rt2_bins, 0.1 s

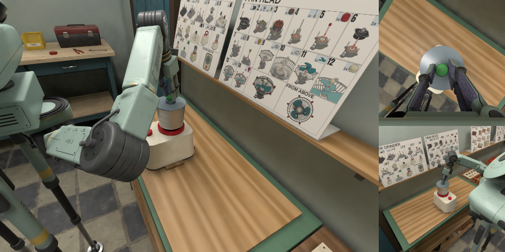R 615 5 302, 25 18 -95, 56 -83 -1, 29. Base. Camera 365 -591 615, 40 71 -58, 88 -47 3

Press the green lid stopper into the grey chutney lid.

0 128 128 130 128 128 128 213 128 128 128
